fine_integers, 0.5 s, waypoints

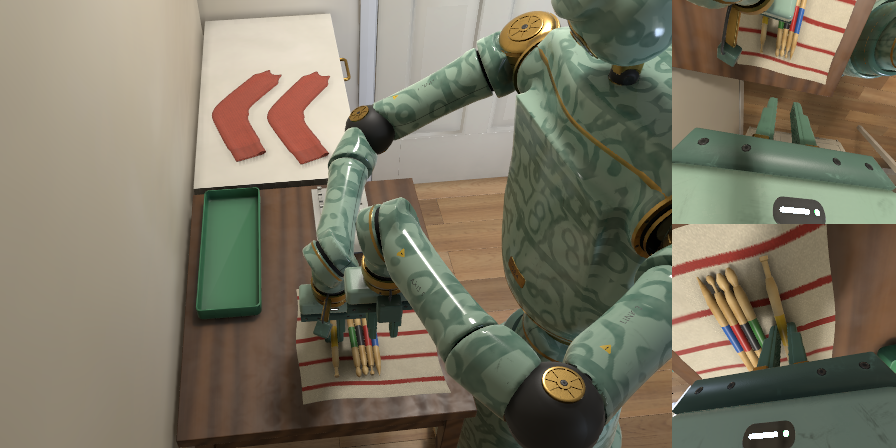R 475 -24 18, -1 0 -100, 99 -17 -1, 11. L 429 109 202, 0 -1 -100, -99 15 0, 20. Base. Camera 617 651 1006, -15 -68 -71, -97 23 -1
47493,-2370,1814,-23970,-20217,132,1122,42879,10921,20241,20378,-23788,166,2001,0,0,0

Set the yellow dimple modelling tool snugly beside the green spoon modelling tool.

44122,-1820,4820,-23965,-20205,147,734,42851,10907,20270,20380,-23790,167,2001,1,-1,0
